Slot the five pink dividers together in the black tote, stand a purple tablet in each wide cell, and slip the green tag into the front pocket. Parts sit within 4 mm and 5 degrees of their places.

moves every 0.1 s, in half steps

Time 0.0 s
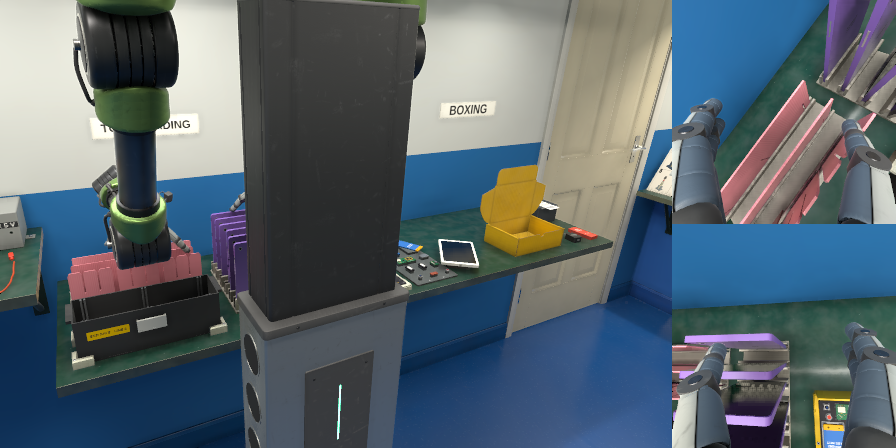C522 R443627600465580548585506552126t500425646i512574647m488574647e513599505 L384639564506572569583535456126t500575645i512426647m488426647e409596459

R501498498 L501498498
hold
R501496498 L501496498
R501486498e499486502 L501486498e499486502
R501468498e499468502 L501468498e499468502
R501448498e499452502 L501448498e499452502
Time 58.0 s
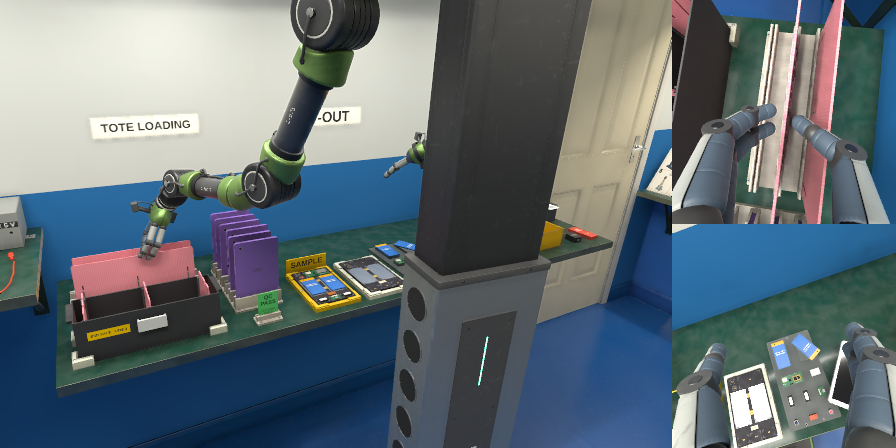C522 R564607629480576562597505525126t500425646i512574647m488574647e603587515 L371648552463588470450508586017t500518646i512483647m488484647e467578501

L503530500
hold
hold
hold
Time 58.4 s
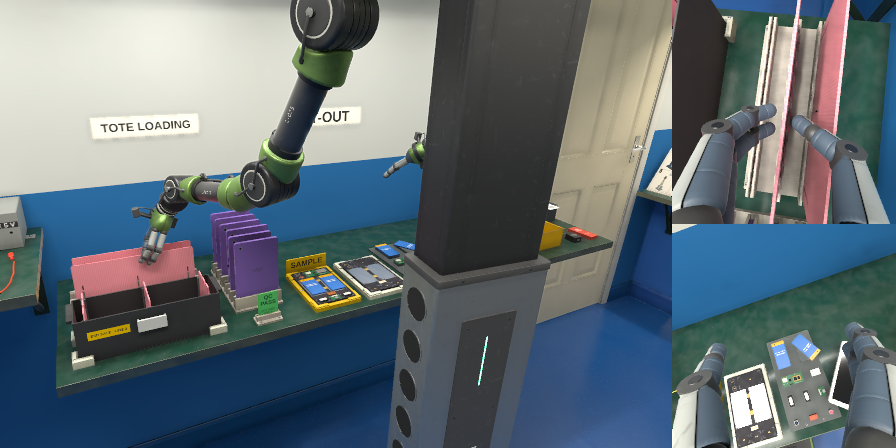C522 R564607629480576562597505525126t500425646i512574647m488574647e603587515 L372651552463588470450508586017t500518646i512483647m488484647e467578502

L501500498
hold
hold
Lt500496500i500505500m500505500
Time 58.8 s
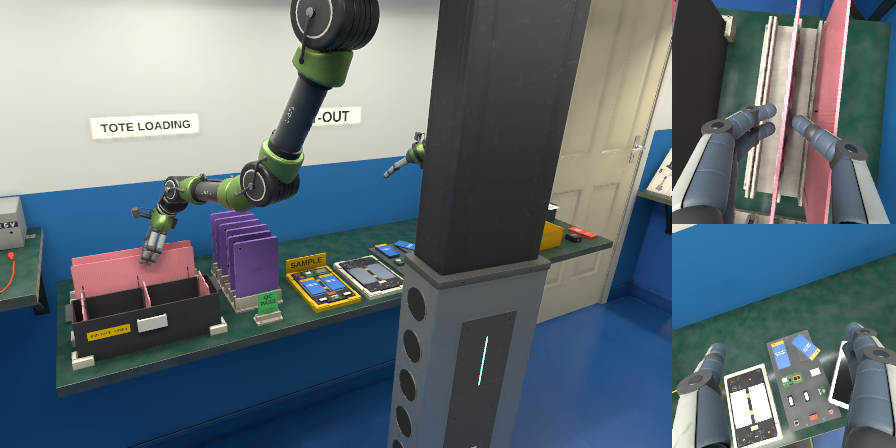C522 R564607629480576562597505525126t500425646i512574647m488574647e603587515 L372651552463588470450508586017t500517646i512483647m488484647e467577502

L501496498t500495500
Lt500495500i500505500m500505500
Lt500495500i500506500m500506500
Lt500495500i500506500m500506500
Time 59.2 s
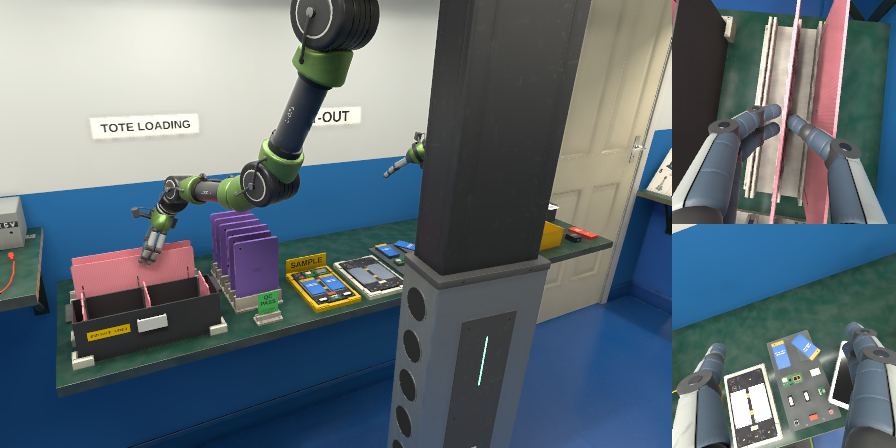C522 R564607629480576562597505525126t500425646i512574647m488574647e603587515 L372651552463588470450508586005t500512646i512490647m488490647e467577502

Lt500495500i500506500m500506500
Lt500495500i500505500m500505500
Lt500489495i500508496m500508496
Lt500479487i500516491m500517491
Lt500471480i500523486m500524486
hold
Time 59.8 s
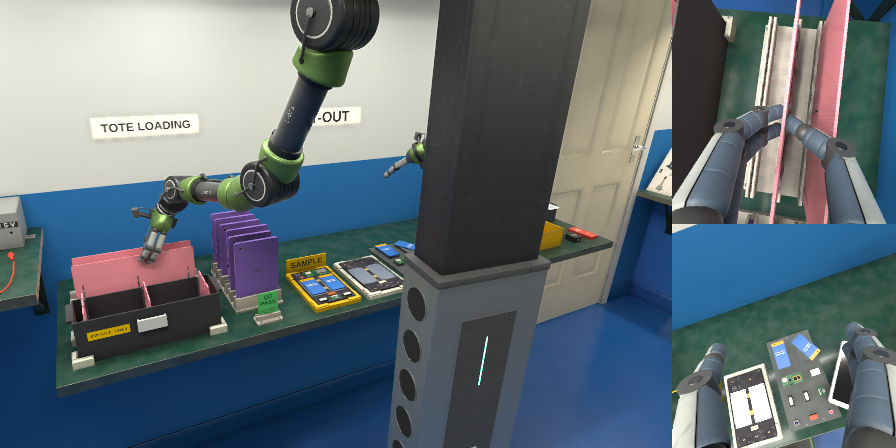C522 R564607629480576562597505525126t500425646i512574647m488574647e603587515 L372651552463588470450508586000t500507645i512493646m488493647e467577502

Li500524487
L501494498t500473483
L501480498
L501462498
L505438494
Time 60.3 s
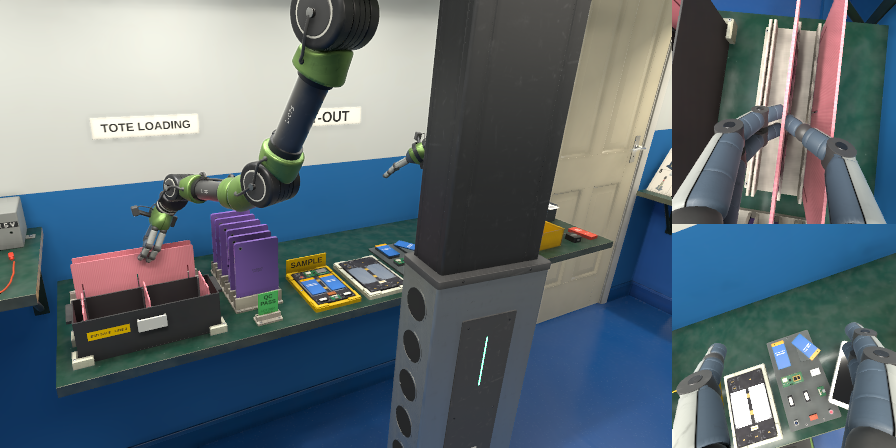C522 R564607629480576562597505525126t500425646i512574647m488574647e603587515 L371649552463588470450508586000t500507644i512493646m488493646e467578501

L508418486
L518400471
L526386454498500499500
L536378439
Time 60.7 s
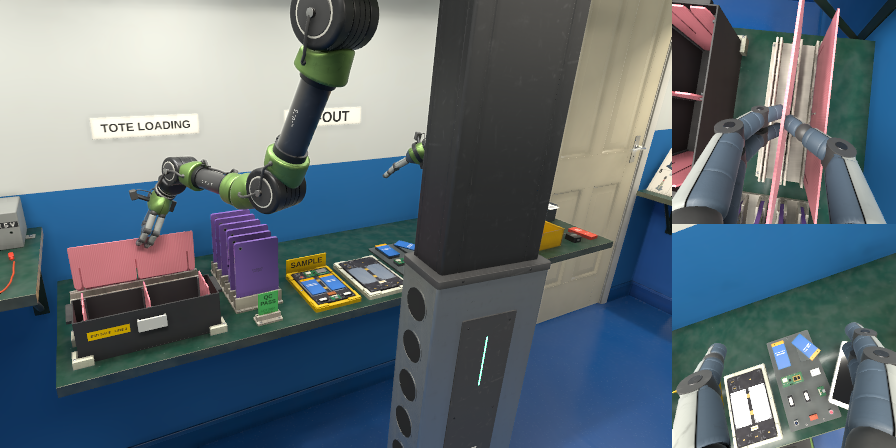C522 R564607629480576562597505525126t500425646i512574647m488574647e603587515 L373635549463588471450508586000t500507644i512493646m488493646e471580497

L540378427497500498500
L548394411
L556416394497500498500t500474483m500524486
L565448380
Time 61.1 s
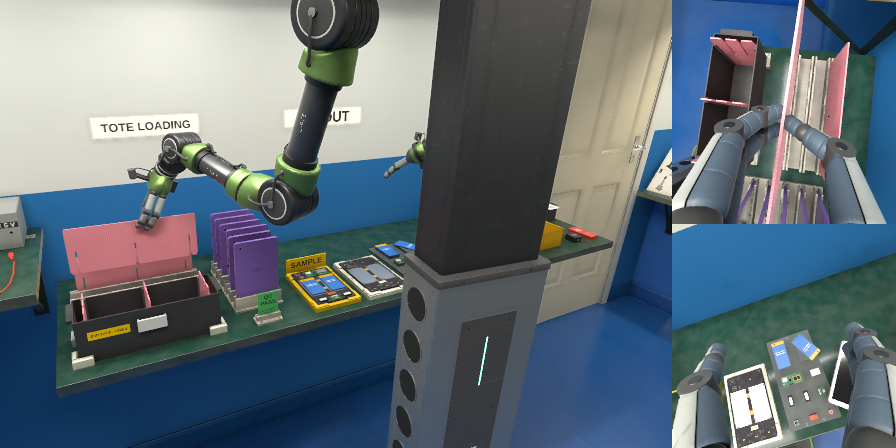C522 R564607629480576562597505525126t500425646i512574647m488574647e603587515 L380618537463588470450509586000t500507644i512493646m488493646e479584490

L569470371
L573488369
L572494371
L564498385
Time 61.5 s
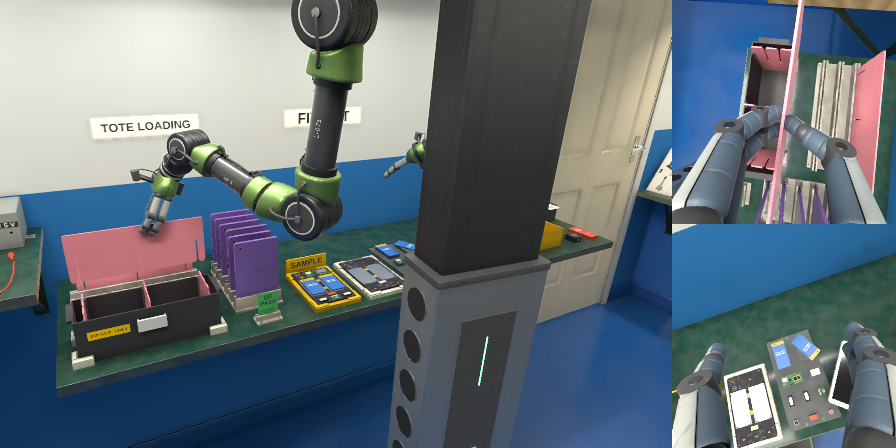C522 R564607629480576562597505525126t500425646i512574647m488574647e603587516 L389615519464588470450509586000t500507644i512493646m488494646e493587479

L554500403
L539508431
L524514457
L512518479
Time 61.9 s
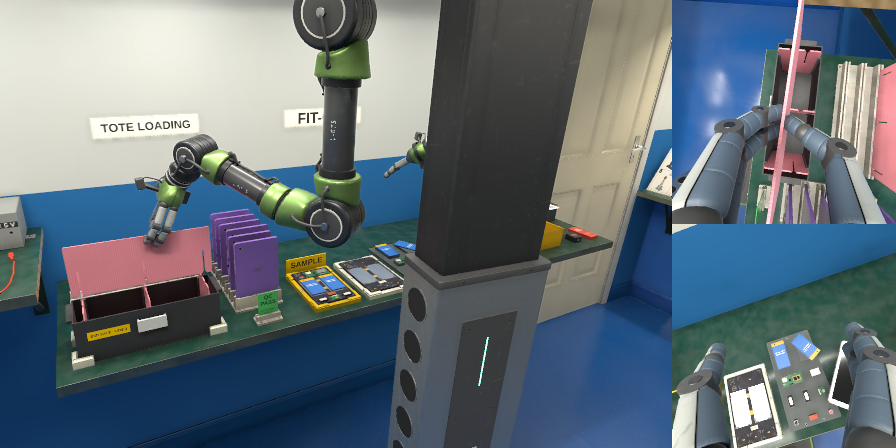C522 R564607629480576562597505525126t500425646i512574647m488574647e603587516 L397616504464588470450510586000t500507644i512493646m488494646e503587474

L503518490
L502514494
hold
hold
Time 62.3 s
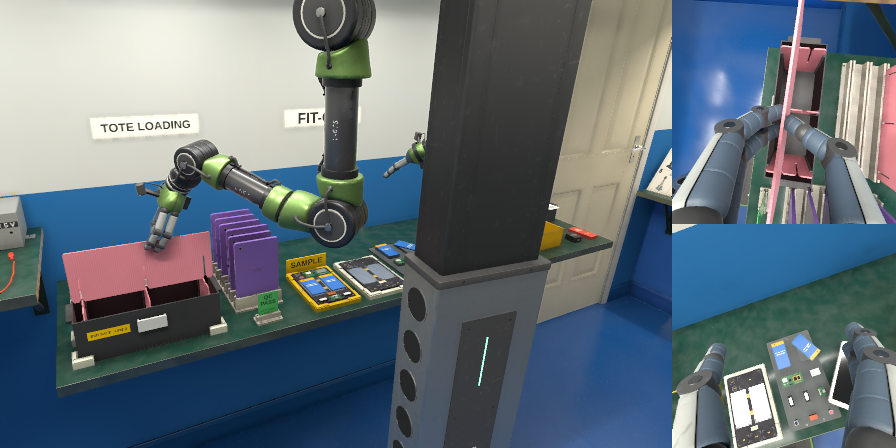C522 R564607629480576562597505525126t500425646i512574647m488574647e603587516 L397618503464588469450510586000t500507644i512493646m488494646e504587474

hold
hold
L503500500498498499500
L502502501496496499500
L502504501
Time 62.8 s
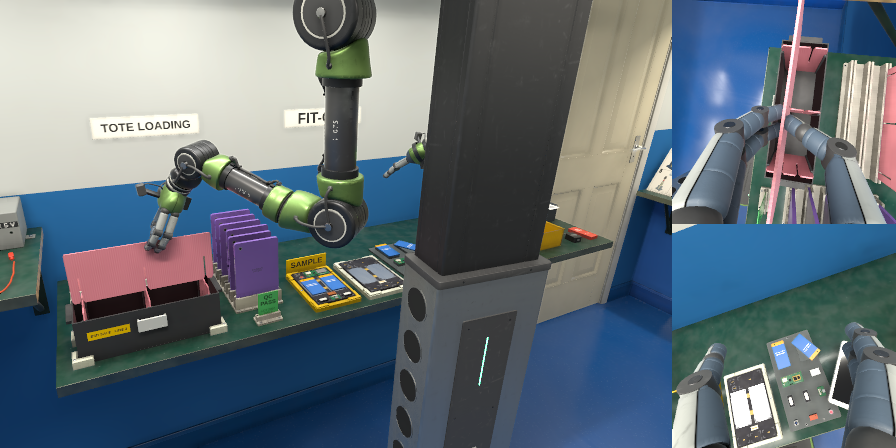C522 R564607629480576562597505525126t500425646i512574647m488574647e603587516 L398618503464588469450510586000t500507644i512493646m488494646e504587474

hold
L501502498497498500500
hold
L501498498
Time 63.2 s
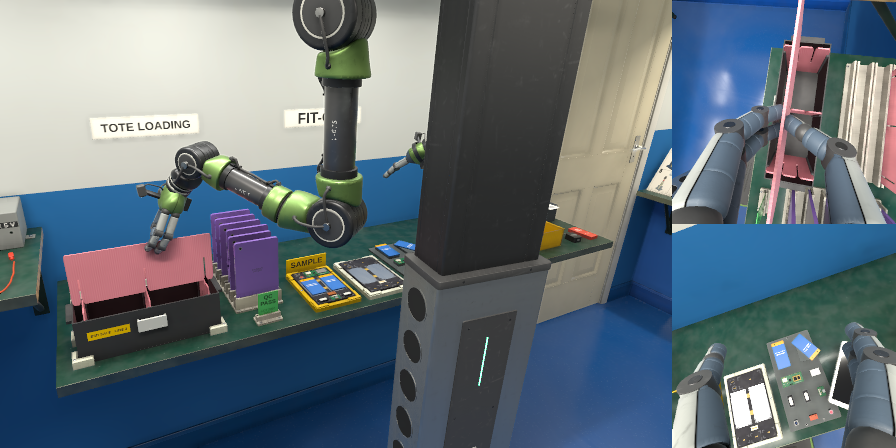C522 R564607629480576562597505525126t500425646i512574647m488574647e603587516 L398619503465587466448512585000t500507644i512493646m488494646e504587474

hold
hold
L501504498
L501510498t500474484i500524486
L501518498
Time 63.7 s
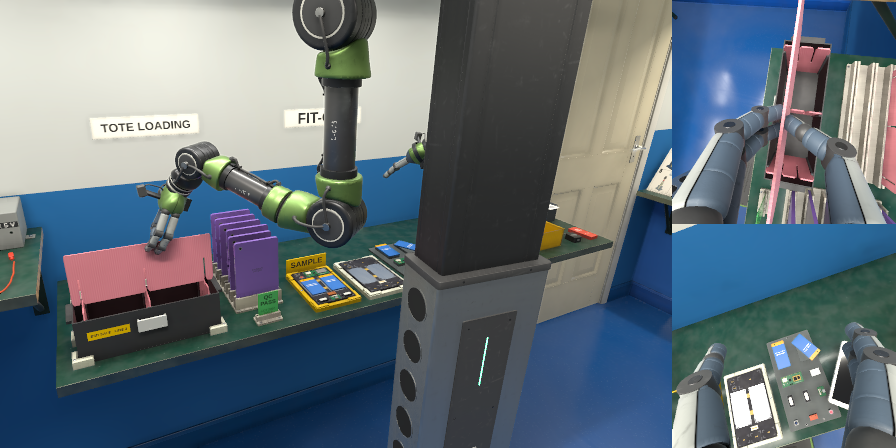C522 R564607629480576562597505525126t500425646i512574647m488574647e603587516 L398620503465587466448513585000t500507644i512493646m488494646e504587474

L501522498
L501524498
L501524498
L501524498
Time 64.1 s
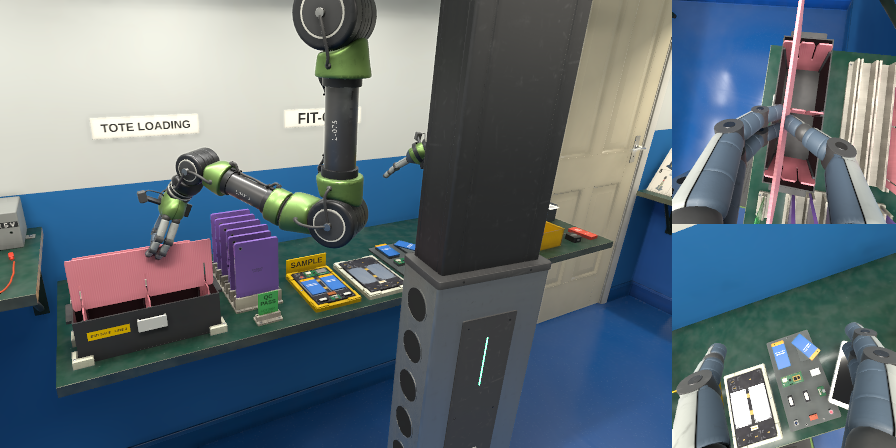C522 R564607629480576562597505525126t500425646i512574647m488574647e603587516 L398623503465587466448513585000t500507644i512493646m488494646e504587474

L501526498
L502534497
L502540497
L501542498
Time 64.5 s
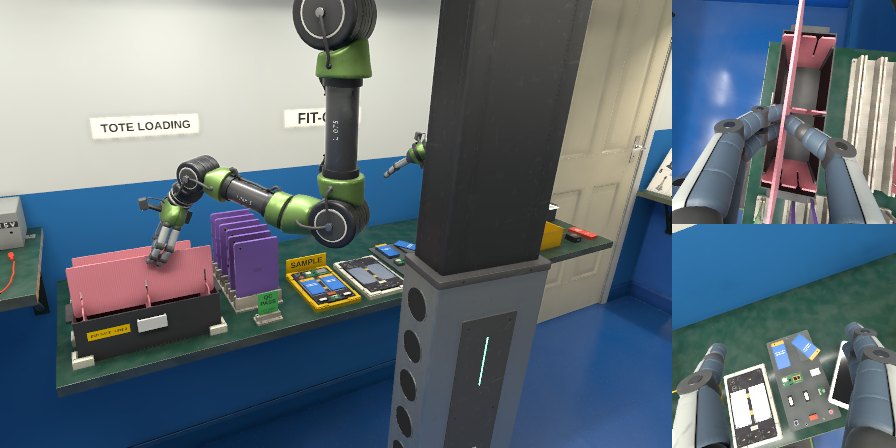C522 R564607629480576562597505525126t500425646i512574647m488574647e603587516 L398627503465587466448513585000t500507644i512493646m488494646e505587473

L501540498
L501532498
L501522498
L501512498
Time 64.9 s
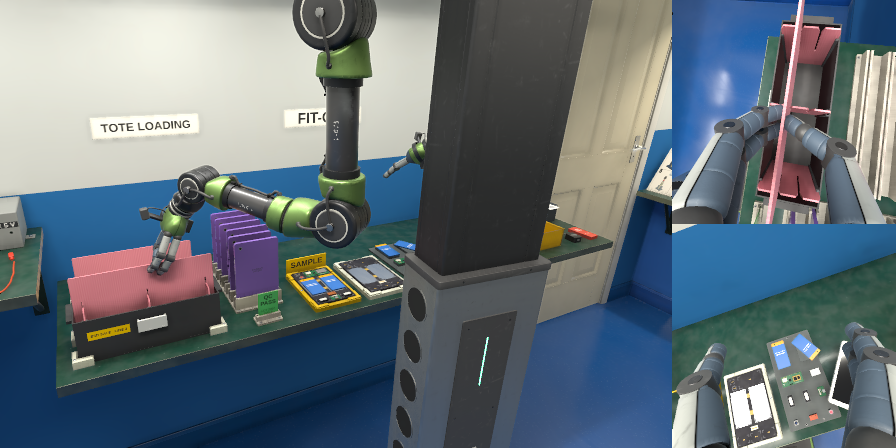C522 R564607629480576562597505525126t500425646i512574647m488574647e603587516 L398633503465587466448513585000t500507644i512493646m488494646e505587473

hold
Lm500525485
hold
hold
L497506498501500498500
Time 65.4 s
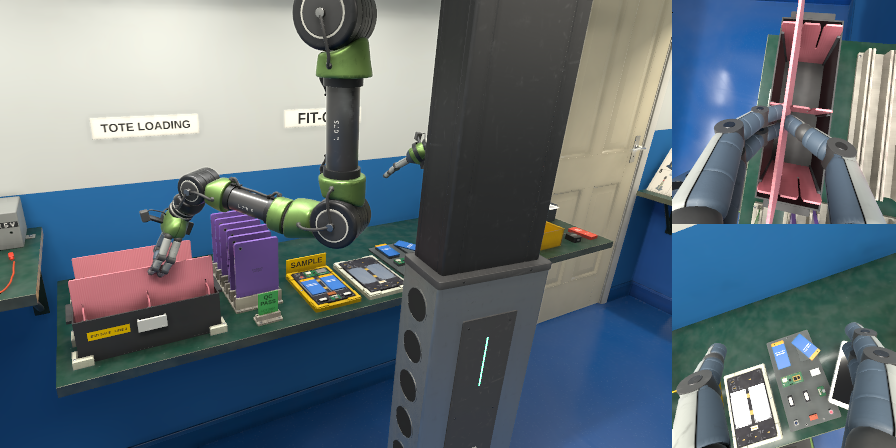C522 R564607629480576562597505525126t500425646i512574647m488574647e603587516 L398634503465587466448513585000t500507644i512493646m488494646e506587473

L492510497502500497500
L494512495
L495510496
L504508498498500503500
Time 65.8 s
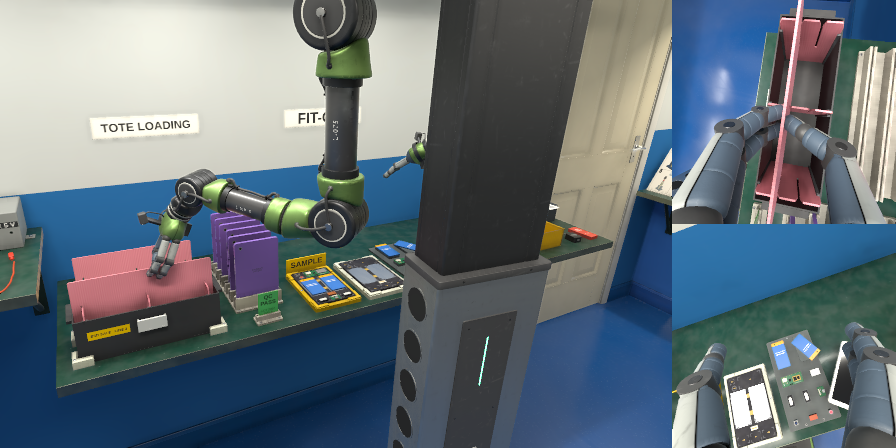C522 R564607629480576562597505525126t500425646i512574647m488574647e603587516 L397636503466588467449513585000t500507644i512493646m488494646e504587474

L509508502494500508500
L510508503t500475485
hold
L500504497502500497500
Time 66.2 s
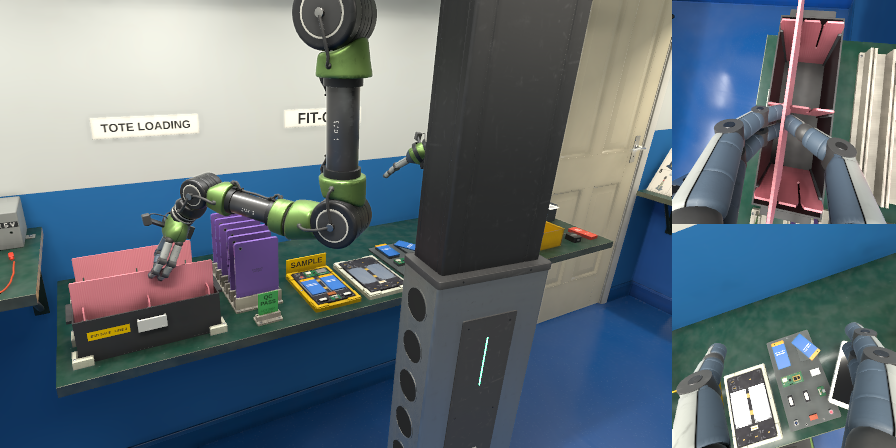C522 R564607629480576562597505525126t500425646i512574647m488574647e603587516 L398637503464586464448513585000t500507644i512493646m488494646e506587473

L492502494506500492500
L491504493
L494504495
L501506498498500503500
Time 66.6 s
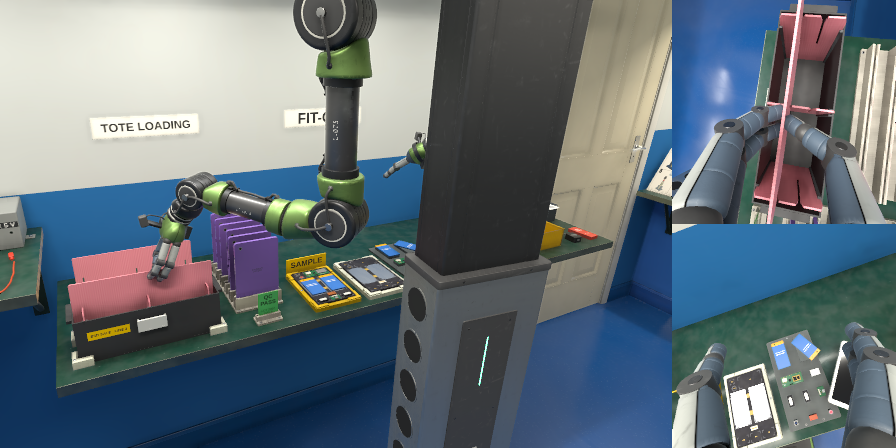C522 R564607629480576562597506525126t500425646i512574647m488574647e603587516 L397638503467588466449513585000t500507644i512494646m488494646e504587474

L509506502495500509500
L510506503
L507506501
L500504497502500497500
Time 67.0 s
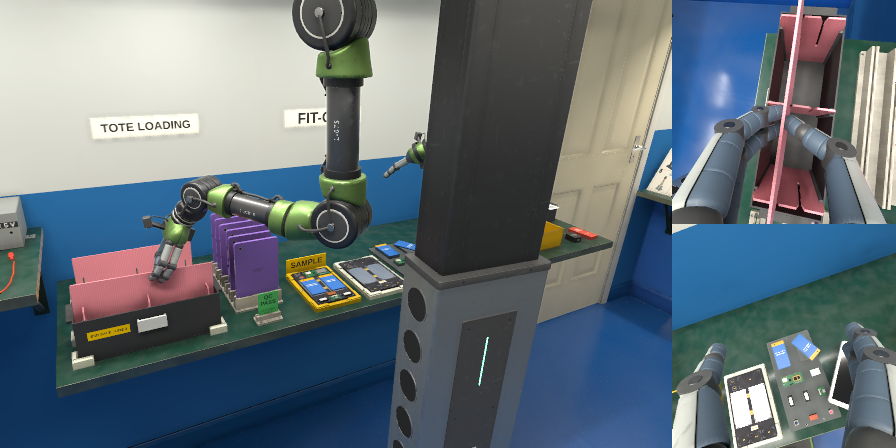C522 R564607629480576562597505525126t500425646i512574647m488574647e603587516 L398639503463586465448513585000t500507644i512494646m488494646e506587473

L492504494505500491500
hold
L492504494
L498506496500500500500
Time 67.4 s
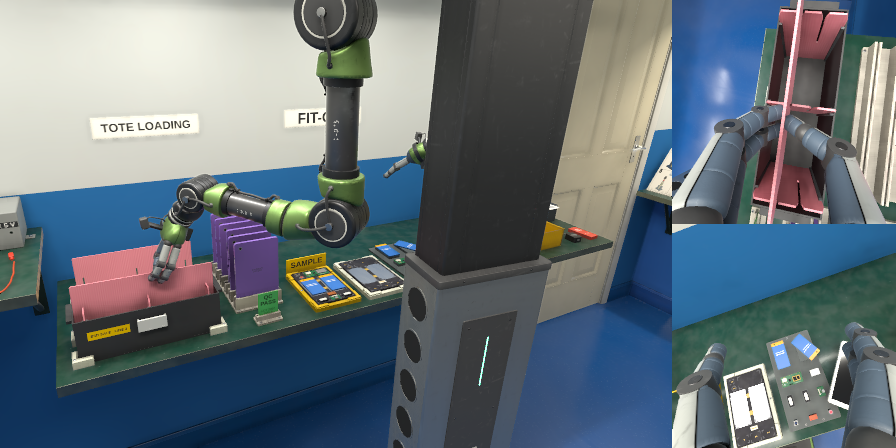C522 R564607629480576562597506525126t500425646i512574647m488574647e603587516 L397639503466588466449513585000t500507644i512494646m488494646e504587474

L501506498499500504500
hold
L501506498
hold
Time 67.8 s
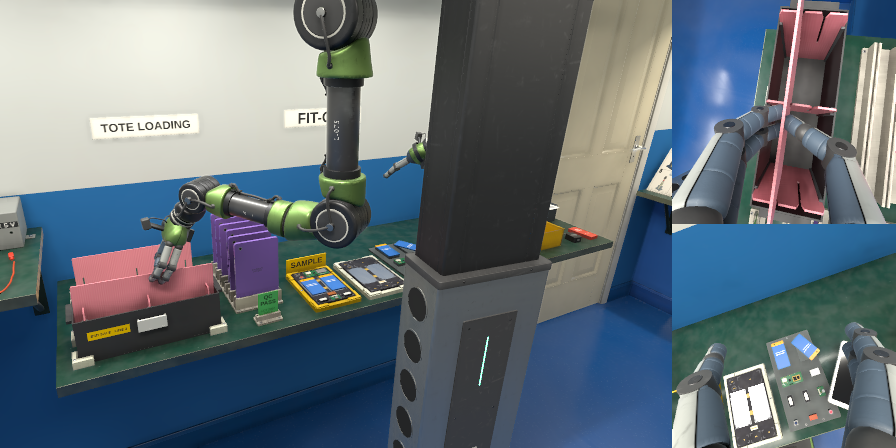C522 R564607629480576562597506525126t500425646i512574647m488574647e603587516 L398639503465587466448513585000t500507644i512494646m488494646e505587473

hold
hold
hold
L500510497
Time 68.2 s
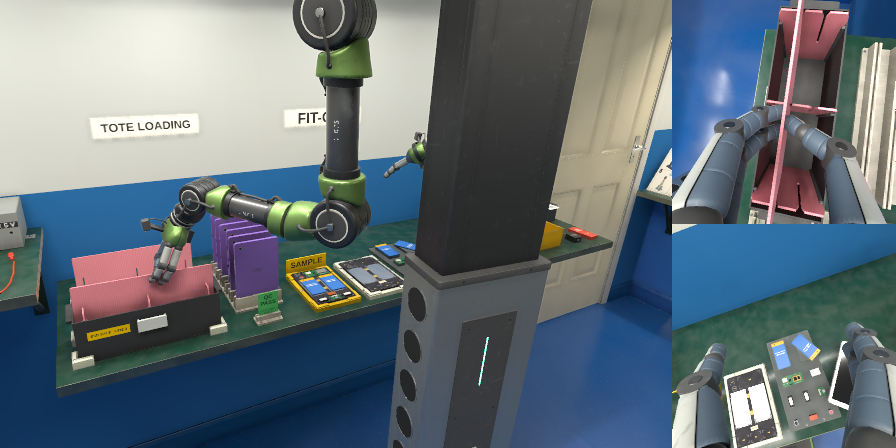C522 R564607629480576562597505525126t500425646i512574647m488574647e603587516 L398640503465587466448513585000t500507644i512494646m488494646e506587473

L500522497
L500532497
L500538497
L498540499
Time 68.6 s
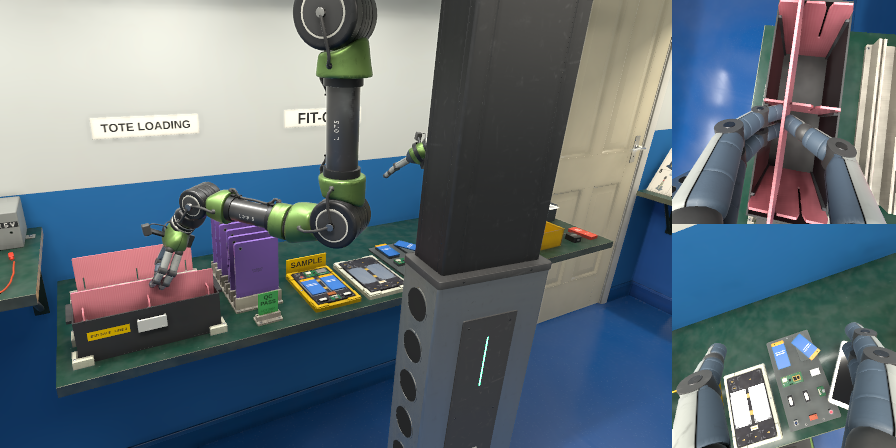C522 R564607629480576562597506525126t500425646i512574647m488574647e603587516 L398643503465587466448513585000t500507644i512494646m488494646e505587473

L501540498
L501538498500500500500
L501534498
L501528498
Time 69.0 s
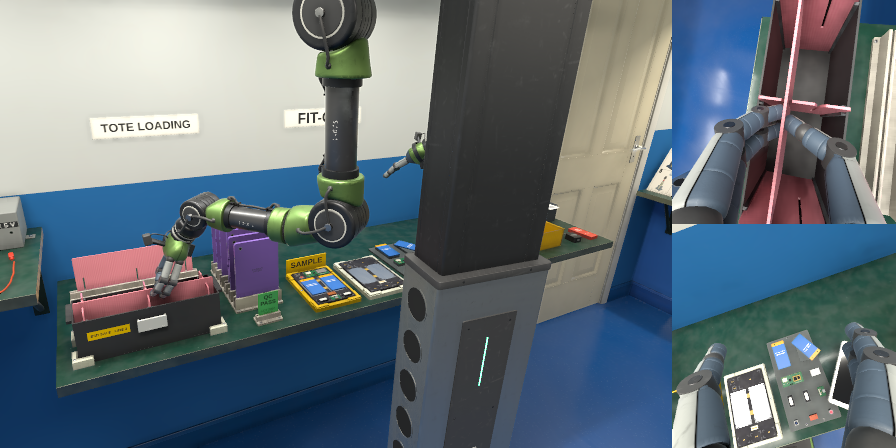C522 R564607629480576562597505525126t500425646i512574647m488574647e603587516 L397650503465587466448513585000t500507644i512494646m488494646e505587474

L501522498
L501514498
hold
hold
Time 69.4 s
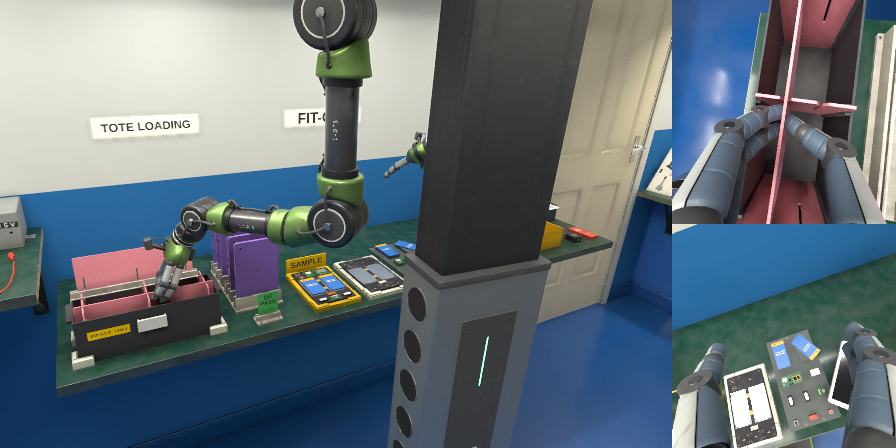C522 R564607629480576562597506525126t500425646i512574647m488574647e603587516 L397652503465587466448513585000t500507644i512494646m488494646e504587474

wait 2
Lt500481490i500519490m500520489
Lt500493497i500507497m500507497
Lt500501500i500499500m500499500
Lt500502500i500498500m500498500
Lt500503500i500497500m500497500
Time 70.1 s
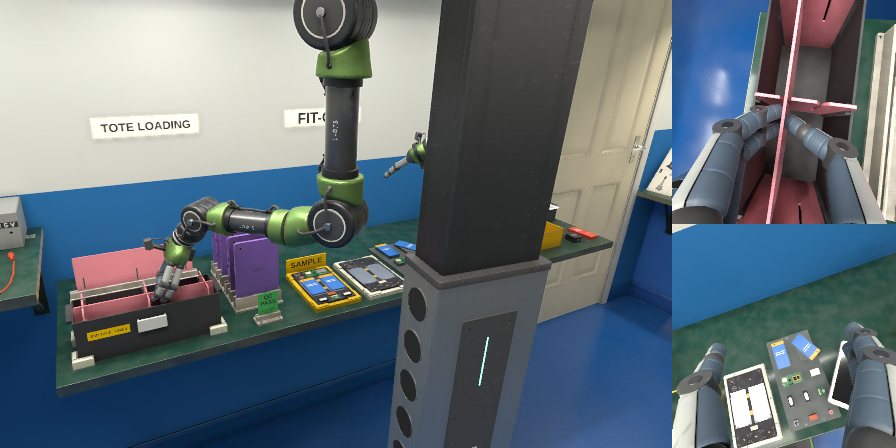C522 R564607629480576562597506525126t500425646i512574647m488574647e603587516 L397652503465587466448513585000t500509645i512491647m488492647e504587474

Lt500504500i500496500m500497500
Lt500508500i500492500m500492500
Lt500507501i500494500m500493500
Lm500495500
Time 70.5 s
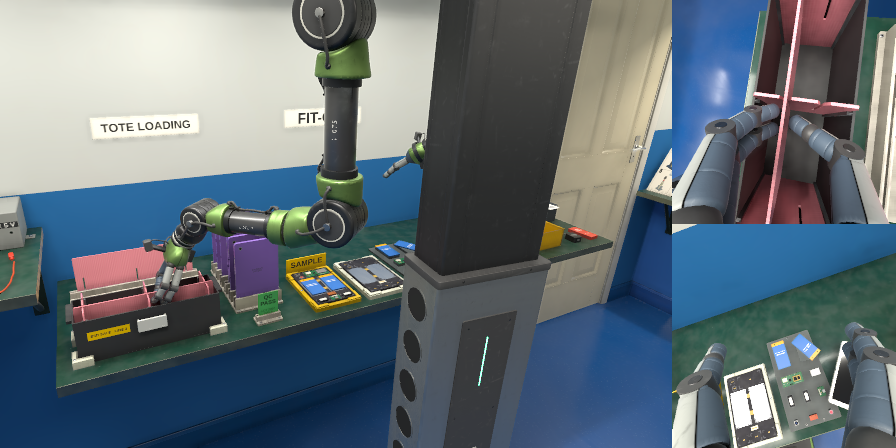C522 R564607629480576562597505525126t500425646i512574647m488574647e603587516 L397653503465587466448513585013t500515645i512485646m488486647e504587474

hold
Li500499500
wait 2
L501492498
L501486498
L501476498
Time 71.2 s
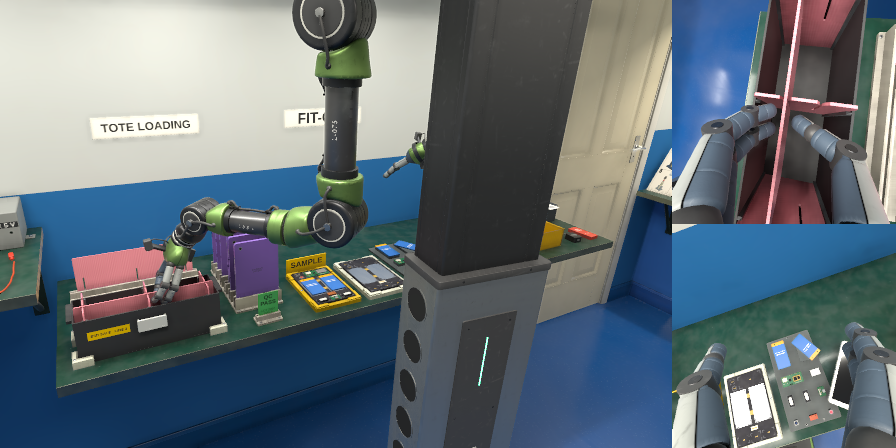C522 R564607629480576562597505525126t500425646i512574647m488574647e603587516 L397652503465587466448513585016t500517645i512484646m488484647e504587474

L501468498
L501460498
L498456503
L486464527
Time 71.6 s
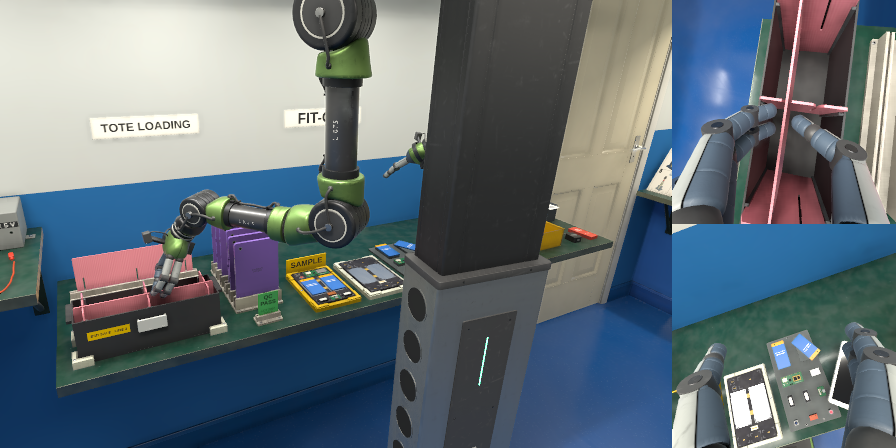C522 R564607629480576562597505525126t500425646i512574647m488574647e603587516 L397648503465587466448513585016t500517645i512484646m488484647e505587474

L471476556501500498500
L453486591503500500500
L440492614504502498500
L434494629506502499500
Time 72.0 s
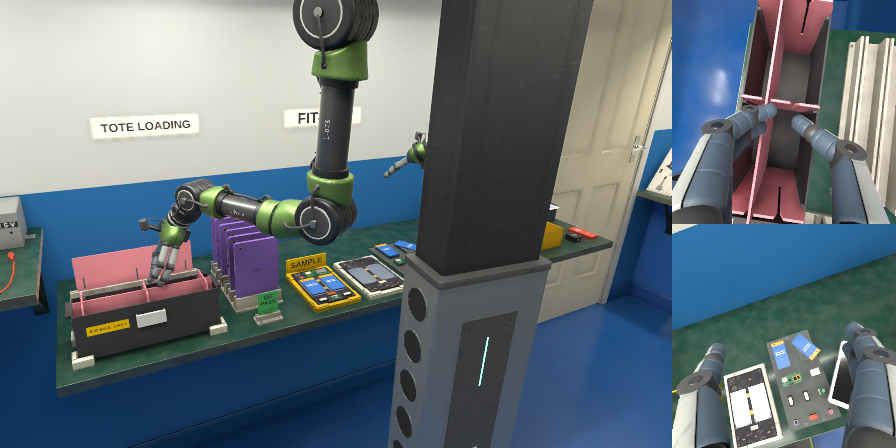C522 R564607629480576562597506525126t500425646i512574647m488574647e603587516 L392643514465587466448513585024t500517645i512484646m488469649e496587478

L429500638507502498500m500517496
L428506642508502499500m500529495
L428514642510500497500m500536493
L428508639510502500500m500526494
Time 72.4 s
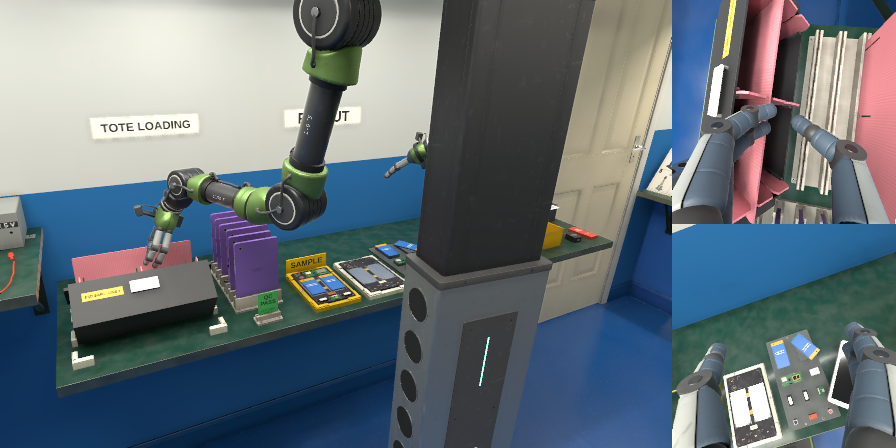C522 R565607628480576562597506525126t500425646i512574647m488574647e603587516 L383642532467588467450513585019t500517645i512484646m488478647e480584490

L430492636510502500500m500504499
L440486624m500494502
L447486609507502501500m500491503
L460488586
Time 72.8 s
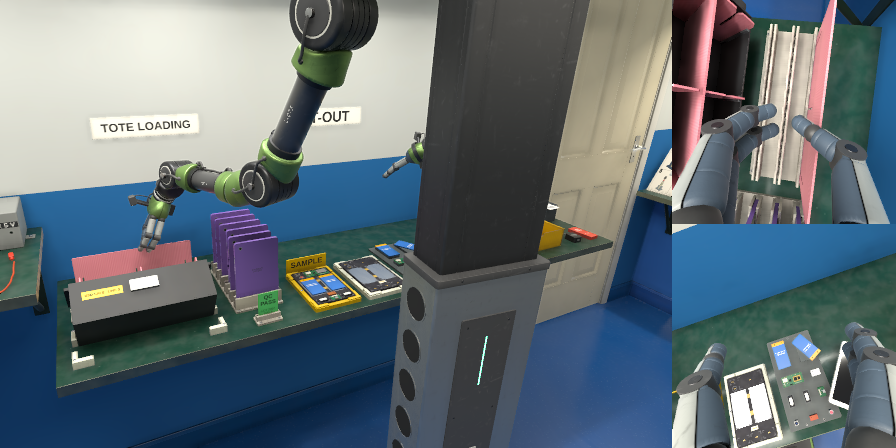C522 R564607629480576562597505525126t500425646i512574647m488574647e603587515 L371642556467590471450509586015t500517645i512484646m488487645e465576503

L470492560
L484496536
hold
hold
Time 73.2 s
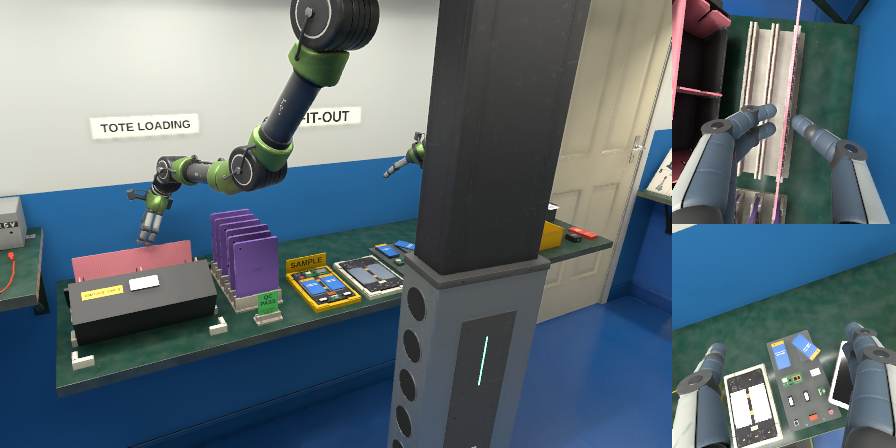C522 R564607629480576562597505525126t500425646i512574647m488574647e603587515 L367642564467590472451508587016t500517645i512484646m488484646e459571510

hold
hold
hold
L501512498501500498500
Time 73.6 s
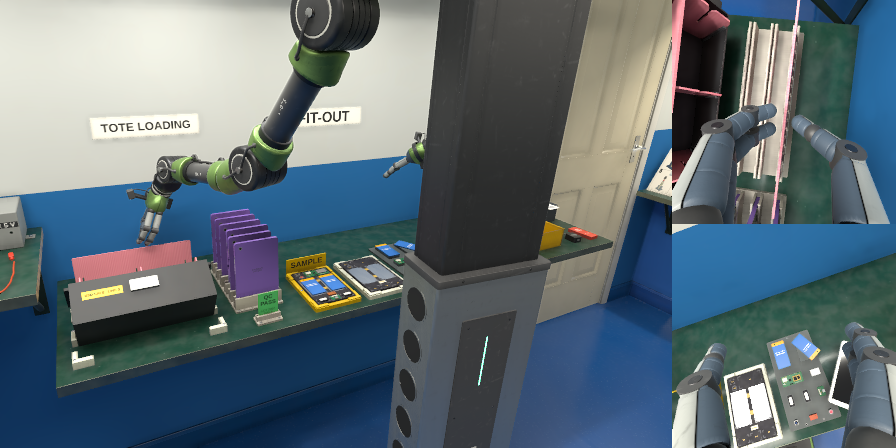C522 R564607629480576562597505525126t500425646i512574647m488574647e603587515 L367642564466590473451508587016t500517645i512484646m488484646e459571510

L500524497
L500536497
L501538496
L502538497
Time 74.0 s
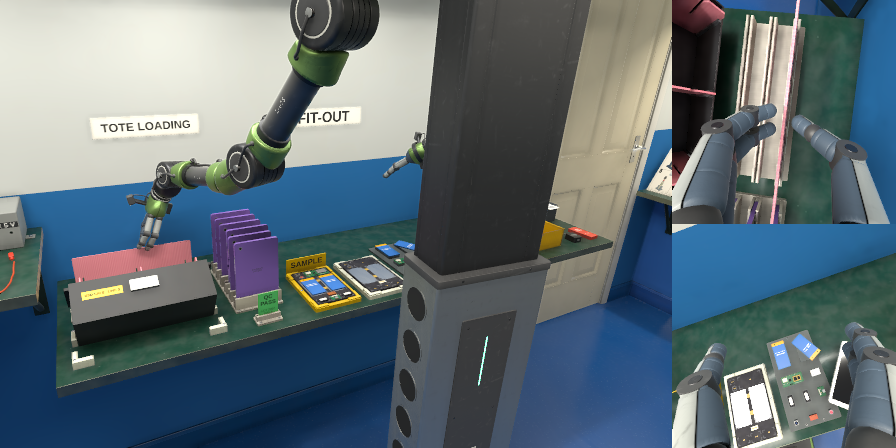C522 R564607629480576562597505525126t500425646i512574647m488574647e603587515 L366645564467590473451508587016t500517645i512484646m488484646e458570511

L502532497
hold
L502510497
hold
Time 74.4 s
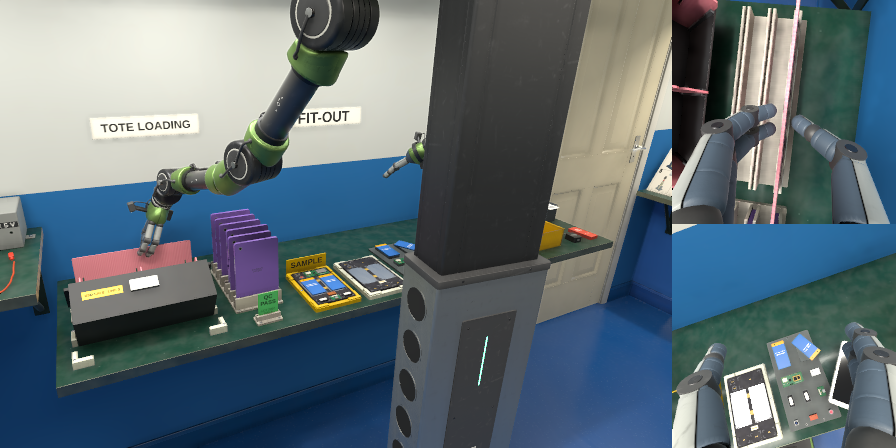C522 R564607629480576562597505525126t500425646i512574647m488574647e603587515 L366651564467590473451508587016t500517645i512484646m488484646e456569512

hold
hold
L503500500t500496500i500504500m500503500
Lt500495500i500505500m500504500
Lt500495500
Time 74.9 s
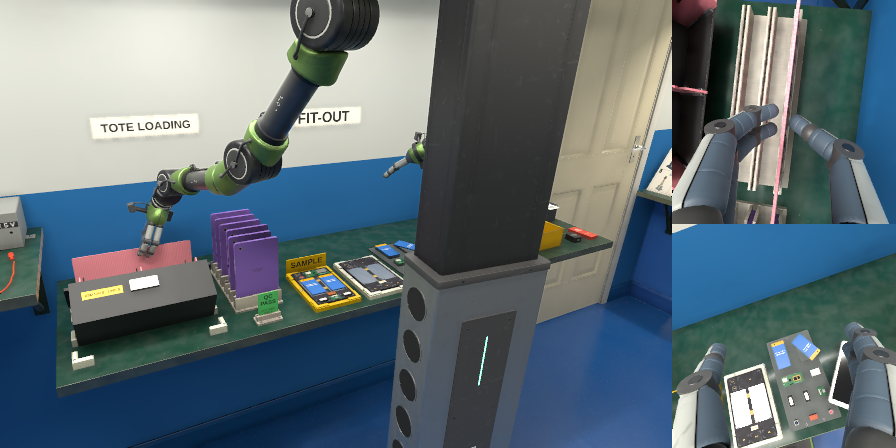C522 R564607629480576562597505525126t500425646i512574647m488574647e603587515 L366651564467591473451508587010t500514645i512487647m488486646e456569512

Lt500495500i500505500m500504500
L503498500t500495500i500505500m500504500
Lt500495500i500505500m500504500
Lt500495500i500505500m500504500
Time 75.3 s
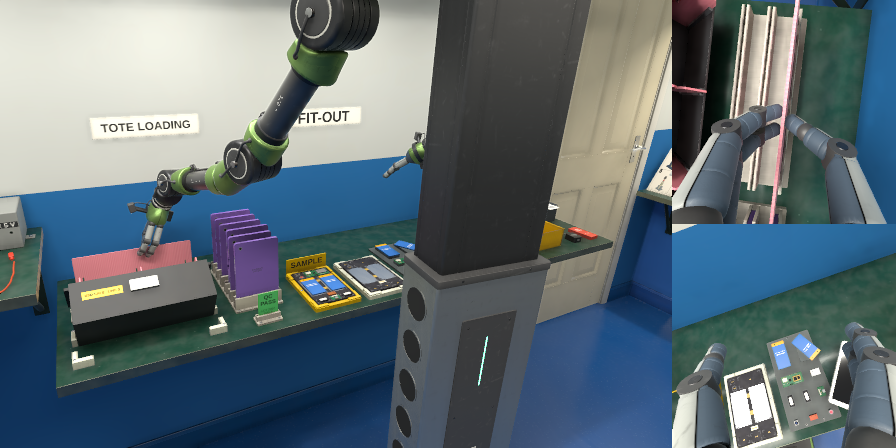C522 R564607629480576562597505525126t500425646i512574647m488574647e603587515 L367651564467591473451508587001t500509646i512491647m488491646e456568512

L501494498t500499500i500501500m500504500
L501482498t500499499i500501499m500499500
L502466497t500488494i500510496m500508497
L505444494t500477487i500519491m500516492
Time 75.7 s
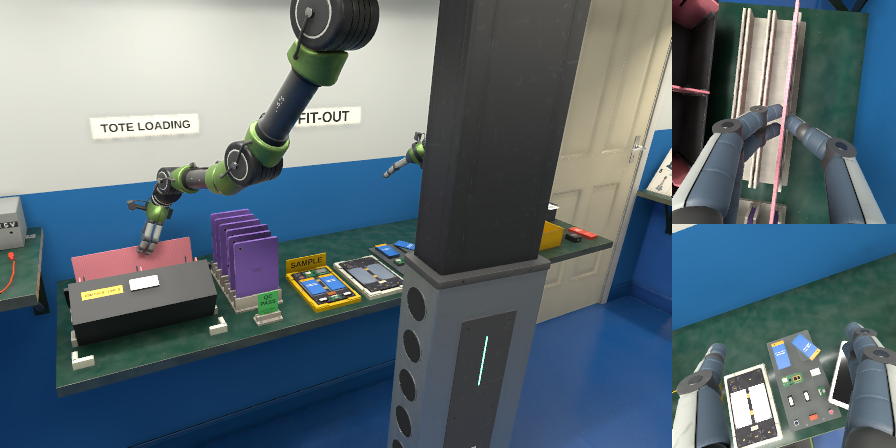C522 R564607629480576562597505525126t500425646i512574647m488574647e603587515 L366649564467590473451508587000t500507645i512492647m488492646e457569511

L509424489t500470480i500525486m500523487
L516406474t500472482
L522392459498500499500m500522488
L531384445
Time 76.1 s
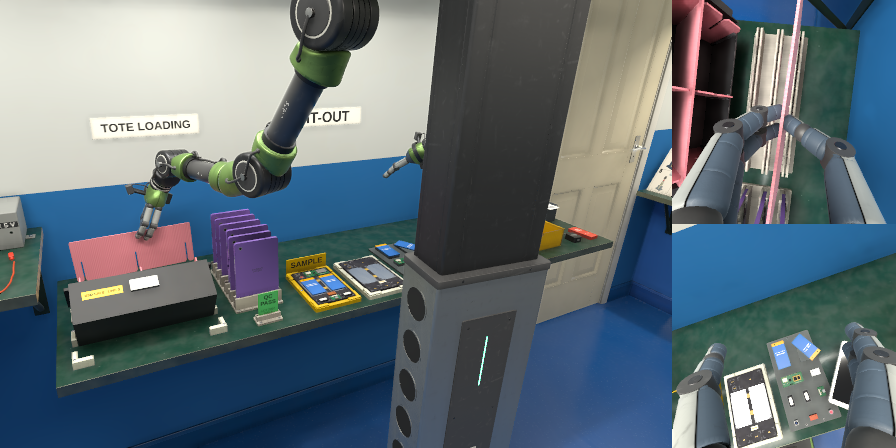C522 R564607629480576562597505525126t500425646i512574647m488574647e603587515 L368635560467591473451508587000t500506644i512493646m488492646e462574506

L535382436497500498500
L541392423
L548408408497498498500
L555436393
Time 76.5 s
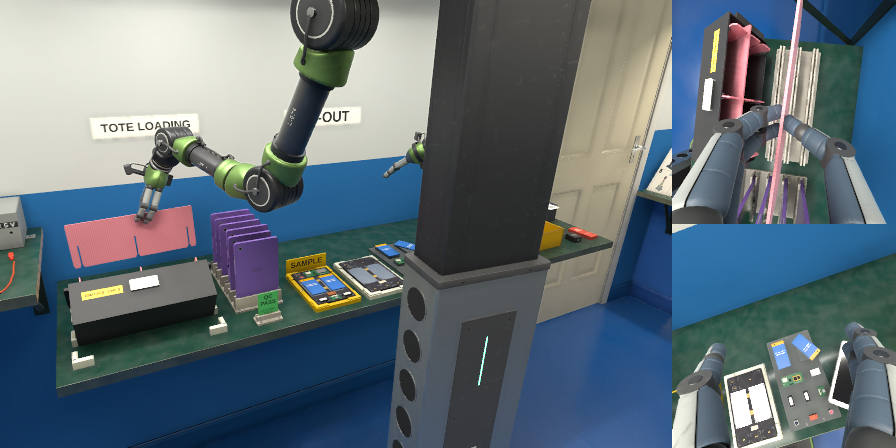C522 R564607629480576562597505525126t500425646i512574647m488574647e603587515 L374620550468591473451509587000t500506644i512493646m488492646e469579499

L561462382
L565482376
L566492371498500499500
L567498374
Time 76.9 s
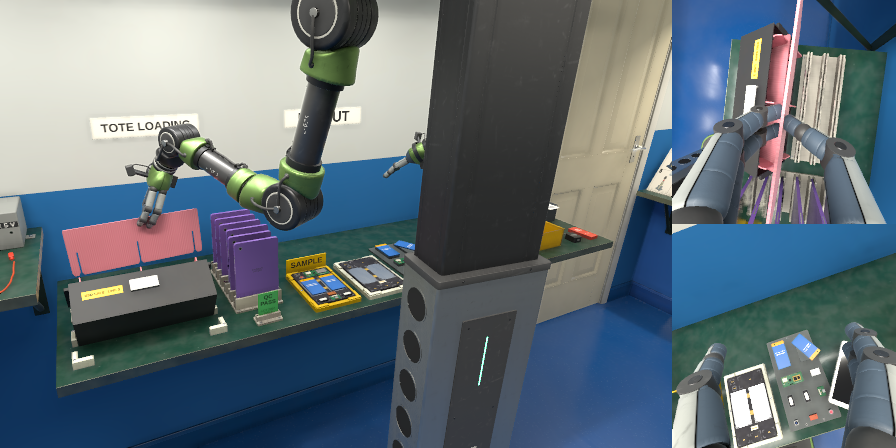C522 R564607629480576562597505525126t500425646i512574647m488574647e603587515 L383615532468591472451510586000t500506644i512493646m488492646e480585488

L563500379
L555502395
L546504414
L532510441t500475484i500525486m500523487
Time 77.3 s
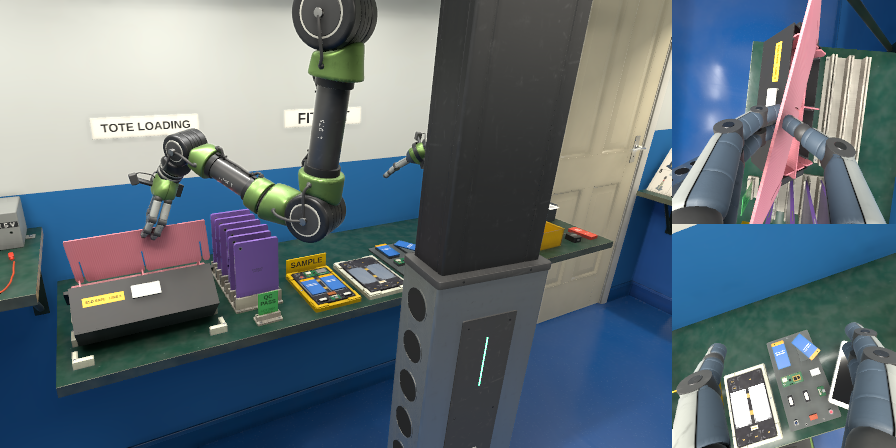C522 R564607629480576562597505525126t500425646i512574647m488574647e603587516 L392615513469591472451510587000t500505644i512492647m488492646e493587479

L519516464
L509520482
L503520492
Lt500476486m500525486
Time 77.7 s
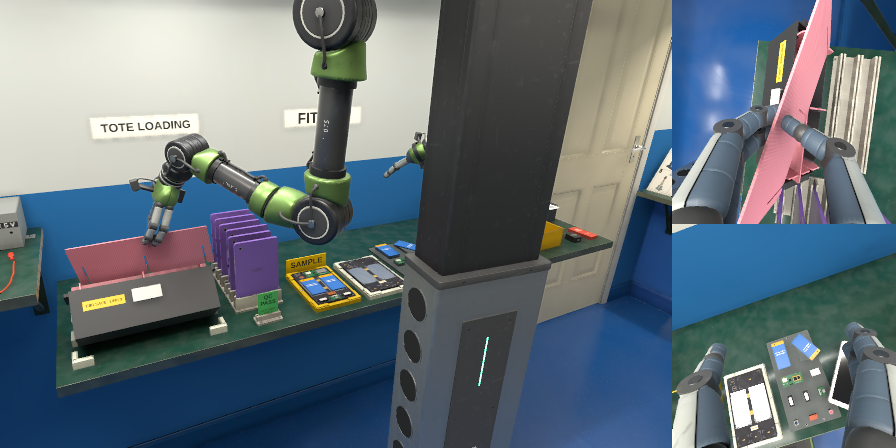C522 R564607629480576562597505525126t500425646i512574647m488574647e603587516 L394618510469591472451510587000t500504643i512491647m488491646e496587477

L503512500
Lt500477487i500527484
hold
hold
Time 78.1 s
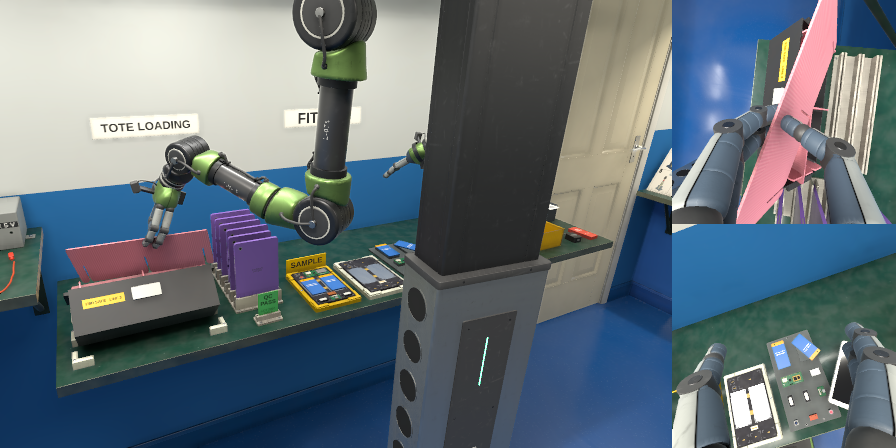C522 R564607629480576562597505525126t500425646i512574647m488574647e603587516 L394619510469591472451510587000t500504643i512491647m488491646e497587477

L500502500
hold
L499502502495496496500
L499502502491496495500
L499504502489494494500t500478488i500528483m500526485
